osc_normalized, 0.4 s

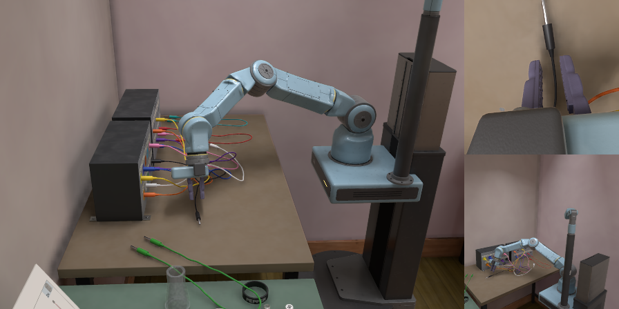R 629 385 60, -6 41 -91, 99 14 0, 20. Base. Camera 621 1566 748, -6 -90 -43, -100 6 1

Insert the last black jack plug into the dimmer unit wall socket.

[-0.018, 0.112, -0.232, 0.006, 0.001, 0.000, 0.45, 0.000, 0.000, 0.000]
